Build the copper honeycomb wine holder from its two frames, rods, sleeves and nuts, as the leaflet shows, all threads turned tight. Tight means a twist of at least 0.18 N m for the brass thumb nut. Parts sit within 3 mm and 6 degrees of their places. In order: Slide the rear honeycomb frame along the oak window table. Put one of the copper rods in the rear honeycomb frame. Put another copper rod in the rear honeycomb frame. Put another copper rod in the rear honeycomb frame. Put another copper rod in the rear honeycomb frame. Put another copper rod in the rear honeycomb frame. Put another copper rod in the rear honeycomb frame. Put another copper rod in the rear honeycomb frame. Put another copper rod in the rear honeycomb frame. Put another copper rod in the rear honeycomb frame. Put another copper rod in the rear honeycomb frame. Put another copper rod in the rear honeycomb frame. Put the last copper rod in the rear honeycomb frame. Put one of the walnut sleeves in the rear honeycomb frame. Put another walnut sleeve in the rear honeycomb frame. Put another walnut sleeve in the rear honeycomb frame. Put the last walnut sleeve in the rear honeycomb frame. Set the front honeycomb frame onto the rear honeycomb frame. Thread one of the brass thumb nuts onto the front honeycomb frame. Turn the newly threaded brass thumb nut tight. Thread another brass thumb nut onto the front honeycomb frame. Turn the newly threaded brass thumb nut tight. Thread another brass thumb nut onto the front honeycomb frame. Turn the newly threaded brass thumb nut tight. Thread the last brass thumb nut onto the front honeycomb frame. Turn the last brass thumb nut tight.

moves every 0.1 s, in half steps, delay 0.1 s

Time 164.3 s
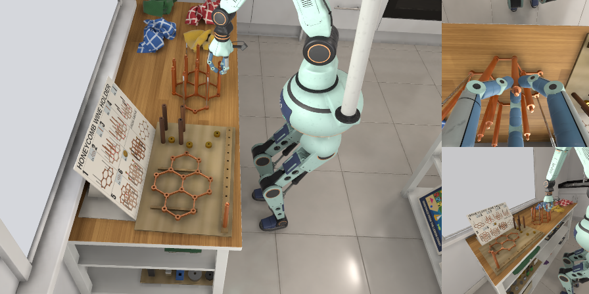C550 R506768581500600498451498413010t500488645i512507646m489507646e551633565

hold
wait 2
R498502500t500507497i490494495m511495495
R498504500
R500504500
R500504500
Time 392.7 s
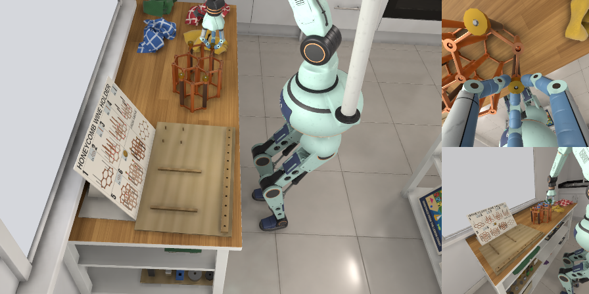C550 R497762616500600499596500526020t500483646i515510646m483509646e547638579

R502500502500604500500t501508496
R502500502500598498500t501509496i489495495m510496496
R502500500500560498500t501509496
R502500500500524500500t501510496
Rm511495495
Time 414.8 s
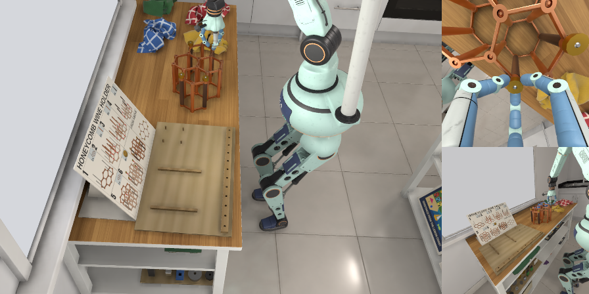C550 R498762616500600500495500600020t500482645i516508645m484509645e547638579

R502498502500606500500
R502498502500604500500i490497496
R500498500500606500500
R500498500500606500500t500508497i493495497m509494496
R500498500500604498500
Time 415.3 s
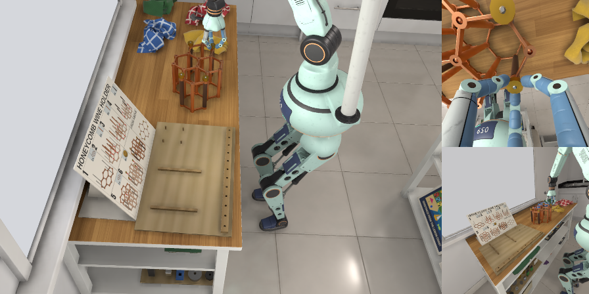C550 R498762616500600499581501558020t500482645i514510645m484509645e547638579

R500500500500606498500
R500500500500606500500
R500498502500606500500
R500500502500600500500
R500500500500560500500i493494496m510493495
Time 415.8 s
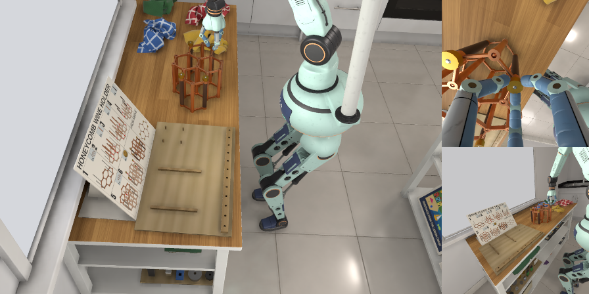C550 R498762616500600500594500465020t500482646i515510645m484509646e547638579

R500498500500522500500
hold
hold
R500500502500496500500t500506497i495495497m507495496
R500500502500490500500t500502499i498498499m502498499
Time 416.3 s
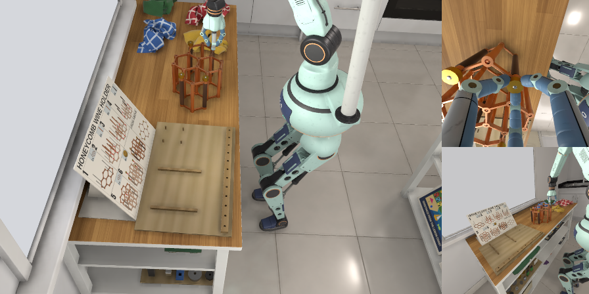C550 R498762616500600500590500457020t500482646i515510645m484509646e547638579

R500500502500478500500t500499500i501500500m499501500
R500500502500464500500t500497500i503501500m497502500
R500500500500434500500t500496500i503501500
R500500500500406500500t500497500
R500500500500396500500m499501500
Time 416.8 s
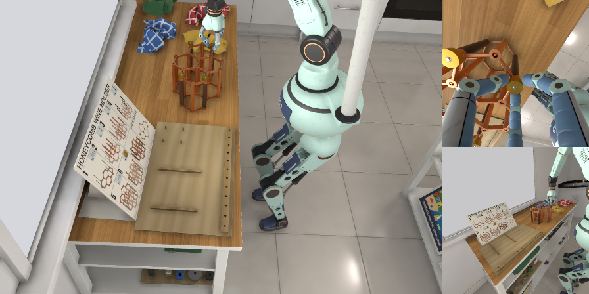C550 R498762616500600500600500505027t500478646i518511645m481511646e547638579

R500500500500394500500t500498500i502501500m498501500
R500500500500392500500t500498501i503501501
R500500500500394500500
R500500500500392502500
R500500500500392502500
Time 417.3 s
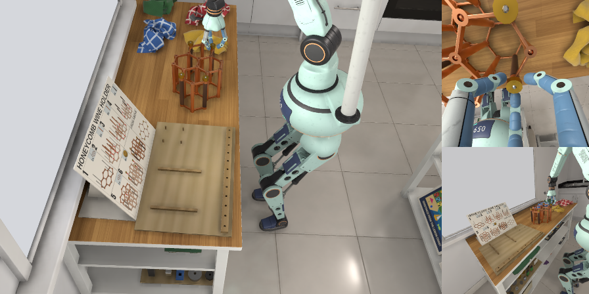C550 R498762616500600500549500587032t500476647i520512646m479512646e547638579

R500500500500394500500
R500500500500394500500
R500500500500394500500
R500500500500392500500
R500500500500392500500
